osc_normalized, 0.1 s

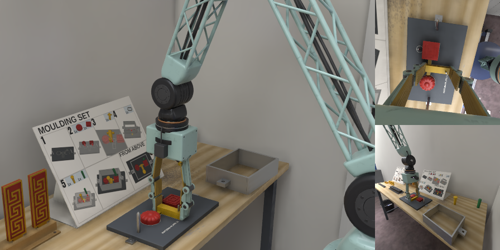R 471 -352 41, 0 0 -100, -81 59 0, 79. Base. Camera 515 907 702, -7 -95 -31, -100 6 2

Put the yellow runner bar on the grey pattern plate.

[0.000, 0.000, 0.000, 0.000, 0.000, 0.000, -0.05, 0.000, 0.000, 0.000]
